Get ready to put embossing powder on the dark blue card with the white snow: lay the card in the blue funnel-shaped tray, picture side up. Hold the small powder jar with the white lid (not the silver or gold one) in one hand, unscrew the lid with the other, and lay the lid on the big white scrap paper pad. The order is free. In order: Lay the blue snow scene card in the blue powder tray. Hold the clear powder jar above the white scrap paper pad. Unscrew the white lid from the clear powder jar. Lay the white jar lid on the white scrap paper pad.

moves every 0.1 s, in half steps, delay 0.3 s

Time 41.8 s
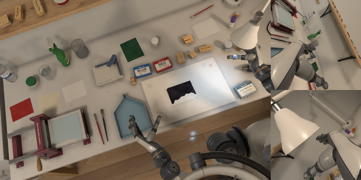C566 R574725391410492542543497590096t515488623i521606624m504606625r487607622l472604602e645759302 L475723314509492599597479489096t515512623i521394624m504394625r487393622l472396602e549736227

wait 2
Li501500500r500511501l500502501
Li502500500m501500500r500542494l502524507
Lm502500500r502564467l506554496
Li502500500r503552448l507562468
Lr502525456l504539454
Ll502512462
hold
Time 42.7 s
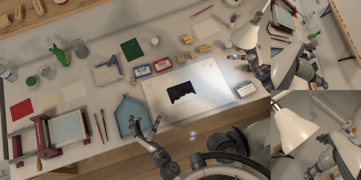C566 R574725391410492542543497590096t515488623i521606624m504606625r487607622l472604602e645759302 L475723314509492599597479489096t515512623i523395624m505394625r488436614l474422609e549736227

Lt500499500i500501500m500501500r500499495l501499494
L507508510494506505500t500488501i500515501m500512500l500500498
L517518525485514514500
L523524533479518519500t500485501i500513500m500512500
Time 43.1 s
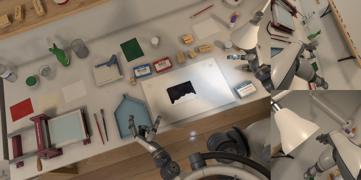C566 R574725391410492542543497590096t515488623i521606624m504606625r487607622l472604602e645759302 L475723314509492599597479489096t515512623i524395624m506394625r490461571l479461562e549736227

L524526535476520521500t500487500i500511500m500512500
L525526536476520521500t500487500i500510500m500512500
L525526536476520521500t500494500i500505500m500511500
L528526537477520520500t500495500i500503500m500505500
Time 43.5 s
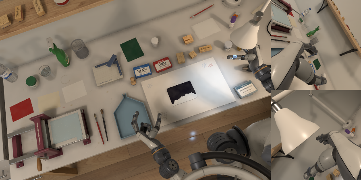C566 R574725391410492542543497590096t515488623i521606624m504606625r487607622l472604602e645759302 L478726319518502598597486482077t515500624i524410625m506406625r490460567l478461560e546736227

L528526537477520520500t500496500i500502500m500501500r500500499e462502504
L526526538476520521500t501485499i499508500m500505499r500500497l501500498e467516515
L525526539476520521500t500495500i500503500m500504500r500500499l501500500e463520518
L526528538476520521500t500503500i500499500m501500500
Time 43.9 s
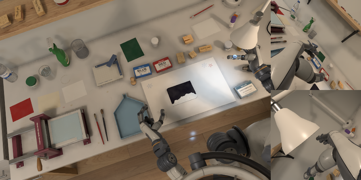C566 R574725391410492542543497590096t515488623i521606624m504606625r487607622l472604602e645759302 L484733326531523592595497469055t515489624i524418625m506419625r490460567l478461560e538735226

L526528538477520520500r500500501l500500501
L528526539479520521500r500500501
L529526538477520523500
L529526538476520521500
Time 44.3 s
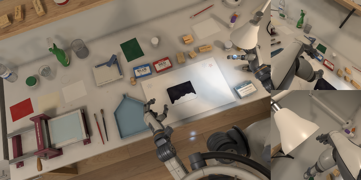C566 R574725391410492542543497590096t515488623i521606624m504606625r487607622l472604602e645759302 L490740334538544581589505455044t515481624i524422625m506422625r490460565l479461559e530738229

L528526539477518520500
L528526539477518520500
L529526538477520520500
L529526538477520520500
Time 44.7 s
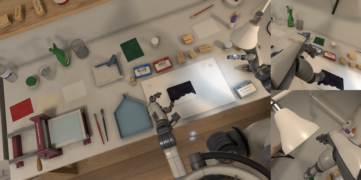C566 R574725391410492542543497590096t515488623i521606624m504606625r487607622l472604602e645759302 L497746342541563566580510441052t515487624i524420625m507419625r490460566l479461560e518740234

L529528538477520520500
L530528540476520521500
L530528540476520521500
L529526538479520521500
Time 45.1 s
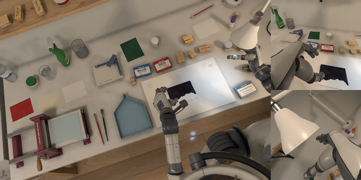C566 R574725391410492542543497590096t515488623i521606624m504606625r487607622l472604602e645759302 L503753350538579548569510428052t515487624i524420625m507419625r490460566l479461560e505741244

L529528538479520521500
L532530539477520520500
L532530539477520520500
L533528540477520520500
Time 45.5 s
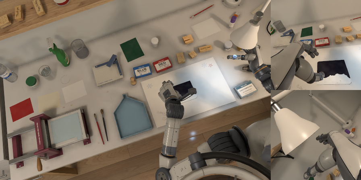C566 R574725392410492542543497590096t515488623i521606624m504606625r487607622l472604602e645759302 L509759357530591528556507417052t515487624i524420625m507419625r490460566l479461560e494740260

L533528540477520520500
L533530540477520520500
L532530539477520520500
L525522529484516515500
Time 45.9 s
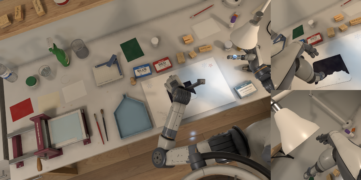C566 R574725391410492542543497590096t515488623i521606624m504606625r487607622l472604602e645759302 L515766365518598508543499409052t515487624i524420625m507419625r490460566l479461560e492742279

hold
hold
L500500500501500502500
hold
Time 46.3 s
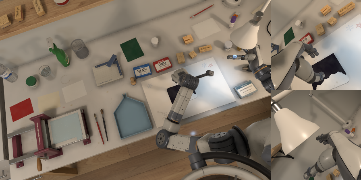C566 R574725392410492542543497590096t515488623i521606624m504606625r487607622l472604602e645759302 L521772372504599490530489405052t515487624i524420625m507419625r490460566l479461560e497743296

hold
L500504500
L497524502
L493548508
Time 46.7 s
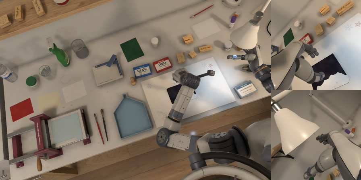C566 R574725392410492542543497590096t515488623i521606624m504606625r487607622l472604602e645759302 L521772372503599490530490405052t515487624i524420625m507419625r490460566l479461560e497743296

L494554509
L496550508
L498540504
L498530501
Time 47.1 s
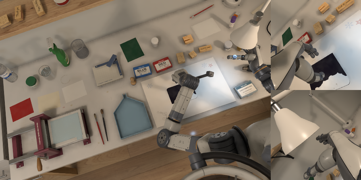C566 R574725391410492542543497590096t515488623i521606624m504606625r487607622l472604602e645759302 L520777373503599490530490405052t515487624i524420625m507419625r490460566l479461560e497745295

L498518501
hold
Li500498500
hold
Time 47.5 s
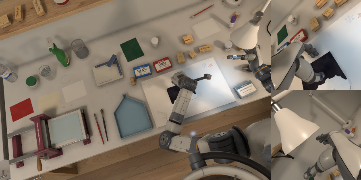C566 R574725391410492542543497590096t515488623i521606624m504606625r487607622l472604602e645759302 L520786375503600491530490405051t515487624i524421625m507420625r490460566l479461560e499746293

L501508494i500497500m499499500
L505504486m499499501
L509500476496502498500i501497501m499499501
L512500466497508500500i501499501
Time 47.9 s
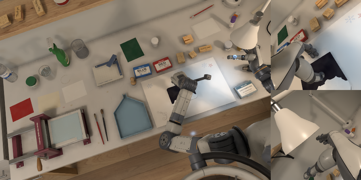C566 R574725391410492542543497590096t515488623i521606624m504606625r487607622l472604602e645759302 L520786375503600492530491405051t515487624i523422625m507420625r490460566l479461560e499746293

L514502459497514500500i500501500
L516502455497518500500
L517502449499522498500m501501500
L515502443499524498500i500501500
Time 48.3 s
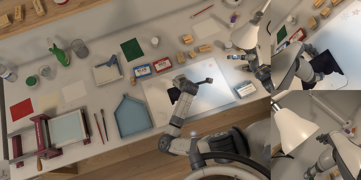C566 R574725391410492542543497590096t515488623i521606624m504606625r487607622l472604602e645759302 L521786369502600491526491404054t515487624i524418626m506419626r490460566l479461560e498746290

L515502441497524500500
L512502440497524500500
L508502441499524498500m500501500
L505502444499522498500e468458459
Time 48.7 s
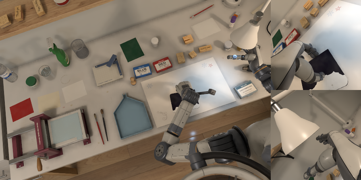C566 R574725391410492542543497590096t515488623i521606624m504606625r487607622l472604602e645759302 L525786357501600490508490401053t515487624i524419625m506419625r490460566l479461560e493743278

L504502449498520501500
L502502456498518501500
L499502463499514498500
L499502468499512498500
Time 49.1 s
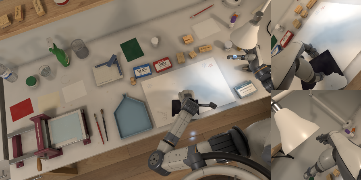C566 R574725391410492542543497590096t515488623i521606624m504606625r487607622l472604602e645759302 L526786347499600490494490401053t515487624i524420625m506419625r490460566l479461560e488737271

L499502476497510500500
L501502484497506500500
L500502493
Li500501500
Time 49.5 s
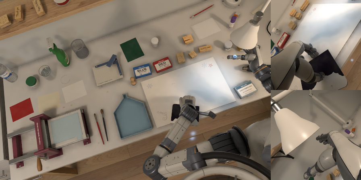C566 R574725391410492542543497590096t515488623i521606624m504606625r487607622l472604602e645759302 L526786339498600491483491402053t515487624i524419625m506420625r490460566l479461560e483729265

hold
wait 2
Le514518489
Le528534481
Le536540478
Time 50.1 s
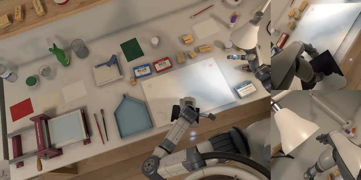C566 R574725391410492542543497590096t515488623i521606624m504606625r487607622l472604602e645759302 L526786338498600490482490402052t515487624i524420625m506420625r490460566l479461560e482727264

Le539542478
Le544544479
Le548544481
Li500499500e552544483
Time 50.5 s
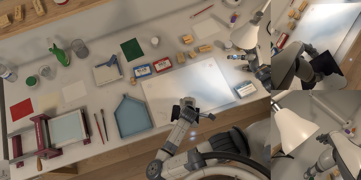C566 R574725391410492542543497590096t515488623i521606624m504606625r487607622l472604602e645759302 L526786338498599490482490402052t515487624i524420625m506420625r490460566l479461560e487732261

Le556542488
L499500498500502500500t500494500i500506500m500506500e553536487
L496488491508504491500t500498500i500503500m500503500e526504468
L492476483517508479500t500494500i500503500r500500499l500500499e497468447
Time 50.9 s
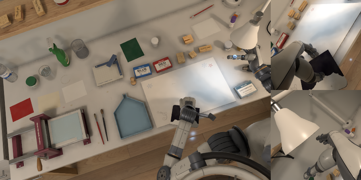C566 R574725391410492542543497590096t515488623i521606624m504606625r487607622l472604602e645759302 L526786338499600490482490402052t515487624i524420625m506420625r490460566l479461560e497742257

L489476473522510473500t500490499i499504500m500504499r500500497l501500497e485444431
L486482463524510472500t500496500i500505500m500505500r501500500l501500500e487430424
L483486455522510473500t500497500i500505500r500500501l500500501e494428429
L480490450521510474500t500498501i500505500m500504501l500500502e511442439
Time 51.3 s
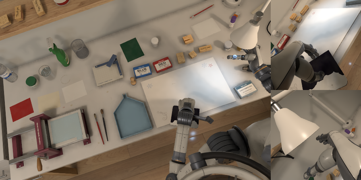C566 R574725391410492542543497590096t515488623i521606624m504606625r487607622l472604602e645759302 L526784336506600496478497403045t515484624i524423625m506423625r490460566l479461559e503742250

L478492449521510474500t500497500m500504500e536470448
L480492447522508473500t500499500i500501500m500501500e557496456
L482492451522510473500t500494499i500504500m500504499r500500499l500500499
L485492451525510473500t500498500i500501500m500501500r500500499l501500500
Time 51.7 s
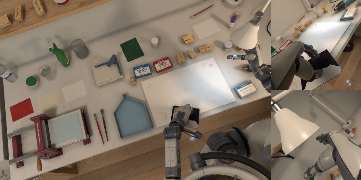C566 R574725391410492542543497590096t515488623i521606624m504606625r487607622l472604602e645759302 L523780328526596511472518406034t515478624i524429625m506428625r490460566l479461559e502728234

L489496456526508478500t500494499i500503499m500503499l500500499
L494500462527506482500t500502500i500499500m500499500r500500501l500500501
L501508474529500488500
L507516482531494494500
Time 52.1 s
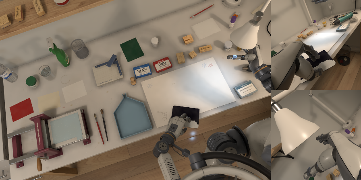C566 R574725391410492542543497590096t515488623i521606624m504606625r487607622l472604602e645759302 L519778317545586524472540413025t515473624i523433625m506432625r490460565l479461559e514729227

L513522487533490500500
L514524492532490503500
L514526492532488503500
L514524492532488503500e542526518
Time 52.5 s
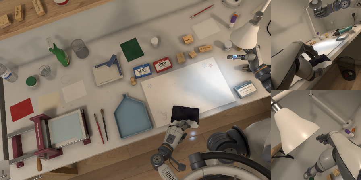C566 R574725391410492542543497590096t515488623i521606624m504606625r487607622l472604602e645759302 L519779311552574543477560424028t515474624i523432625m506432625r490460566l478461560e524735227

L515524493535488503500e529522518
L514524495532488503500e523522523
L514524495530488503500e522526529
L513524497530488503500e520528533
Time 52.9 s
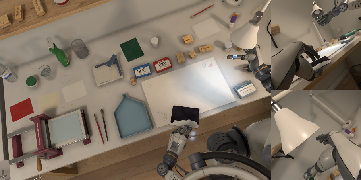C566 R574725391410492542543497590096t515488623i521606624m504606625r487607622l472604602e645759302 L522784310545559567482580442028t515475624i523432625m506431625r490460566l478461560e537742232

L514520505525490503500
L514514515517494502500
L514506522508498501500
L515502529
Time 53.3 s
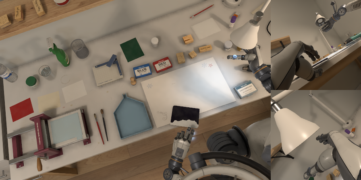C566 R574725391410492542543497590096t515488623i521606624m504606625r487607622l472604602e645759302 L524788310538544581485590458028t515475624i523432625m506431625r490460566l478461560e540746236

L514500535
L514500535
L509500521
hold
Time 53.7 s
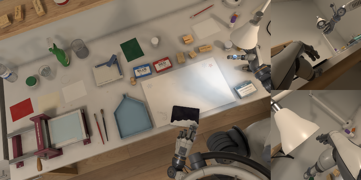C566 R574725391410492542543497590096t515488623i521606624m504606625r487607622l472604602e645759302 L527790315535537586485593466028t515475624i523432625m506431625r490460566l478461560e543750241

hold
Lt500496500i500505500m500504500
hold
Li500505500m500504500
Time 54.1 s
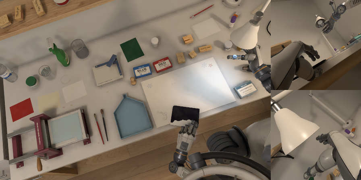C566 R574725391410492542543497590096t515488623i521606624m504606625r487607622l472604602e645759302 L529789319536537586485593466028t515475624i523432625m506431625r490460566l478461560e544751243

Lt500497500i500505500m500504500
Lt500497500i500505500m500504500
Li500505500m500504500
Lt500497500i500506499m500504500
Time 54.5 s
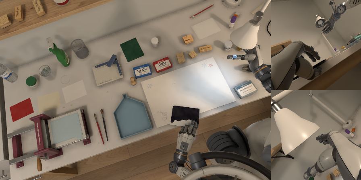C566 R574725391410492542543497590096t515488623i521606624m504606625r487607622l472604602e645759302 L529789319536537586485593466020t515471624i523437625m506436625r490460566l478461560e544751243

Lt500497500i500506500m500504500
Lt499497500i500505500m500504500
Lt499497500i500504500m500505500
Lt500496500i500503499m500505500
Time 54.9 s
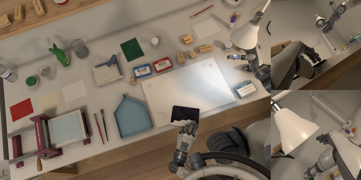C566 R574725391410492542543497590096t515488623i521606624m504606625r487607622l472604602e645759302 L529789319536537586485593465009t516467624i524445625m506441625r490460566l478461560e544751243

Li500502500m500505500
Lt500499500i500501500m500500499
Lt500496499i499503499m500501499r500500499l501500499
Lt501492497i498505498m500502498r500500497l501500497
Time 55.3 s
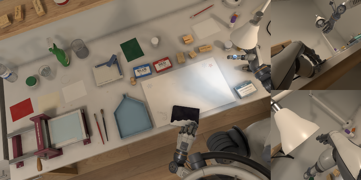C566 R574725391410492542543497590096t515488623i521606624m504606625r487607622l472604602e645759302 L529789319536537586485593466003t515465624i524448625m506446625r490460566l478461560e544751243

Lt501490496i498506497m499504498
Lr500500497l501500497
Lt501491498i499506498m499504499r500500497l501500497
Lm500504499r500500497
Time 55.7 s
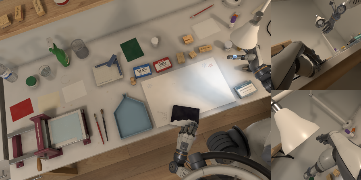C566 R574725391410492542543497590096t515488623i521606624m504606625r487607622l472604602e645759302 L529789319536537586485593466000t515462623i523449625m506447624r490460564l479461558e544751243

Lr500500497l500500498
Lt501491497r500500497l500500498
L500498500
L500480500i498507497r500499497l500499498
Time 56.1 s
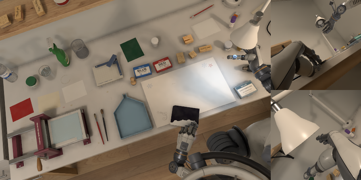C566 R574725391410492542543497590096t515488623i521606624m504606625r487607622l472604602e645759302 L529789319536537586485593466000t515462624i524449625m506448625r490460561l479461555e544751243

L500460500
L500448500
L500442500e511476472
L498438501i499505498m500504498r499499499l500499499e510474470
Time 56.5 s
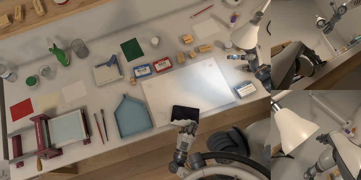C566 R574725391410492542543497590096t515488623i521606624m504606625r487607622l472604602e645759302 L529786319536537586485593466000t515462624i523450625m506448625r490460558l479460553e544750242

L496434501e509476473
L481440502500496500500e506482478
L464450502499492498500r500498499l500499499e496486485
L441466505497486500500e485496494
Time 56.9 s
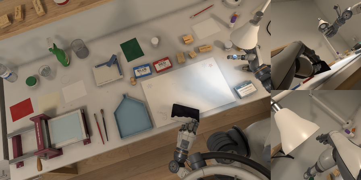C566 R574725391410492542543497590096t515488623i521606624m504606625r487607622l472604602e645759302 L529774319536538585485593465000t515461623i523450625m506448625r490459557l478459552e547745236

L420480508496482501500e476504501
L404490510494478502500e465510507
L394496510493476500500
L392498510493476500500
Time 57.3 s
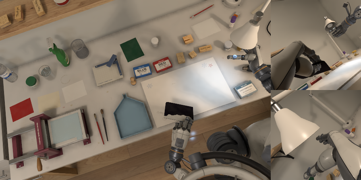C566 R574725391410492542543497590096t515488623i521606624m504606625r487607622l472604602e645759302 L517764321528540587488591461000t515461623i524450625m507448625r490457556l478458550e544743232

L392498510493476500500
L393500511492476503500e454508515
L393500511492474503500e451506515
L402504510493476500500e455506517
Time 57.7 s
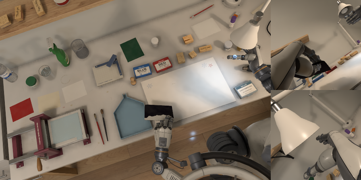C566 R574725391410492542543497590096t515488623i521606624m504606625r487607622l472604602e645759302 L496763323514545588494589456000t515461623i524450625m507448625r490457556l478458550e537745235

L413510508493480500500e460506520
L432522507494484502500e470508523
L455532504497488502500t501493498m499505497
L480540503
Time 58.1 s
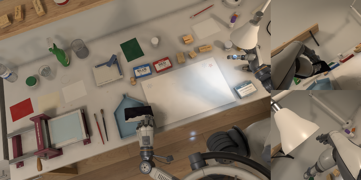C566 R574725391410492542543497590096t515488623i521606624m504606625r487607622l472604602e645759302 L473764325499549587502587451000t515461623i524450625m507448625r490457556l478458550e527746238

L491546502
L498544501
L500536500
L502520499
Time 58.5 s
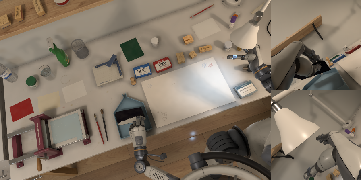C566 R574725391410492542543497590096t515488623i521606624m504606625r487607622l472604602e645759302 L464773326493551586504586449000t515461624i524450625m506448624r490457556l478458550e522750245

hold
hold
hold
L500502500492500499500t500496499i499502499m500502499
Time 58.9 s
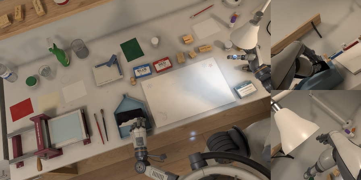C566 R574725391410492542543497590096t515488623i521606624m504606625r487607622l472604602e645759302 L465778326493551586504586449000t515461624i524450625m506448624r490457556l478458550e522751248

L500504500483500498500t500499500i500501500m500501500
L500504503476500498500t500502500i500498500m500498500e490476467
L499502506470500497500t500504500i500496500m500496500
L499504506465500497500t500511500i501484501m500487500r500501502l500501501
L501506504464500495500t500516500i500480500m500484501r500503503l501502505
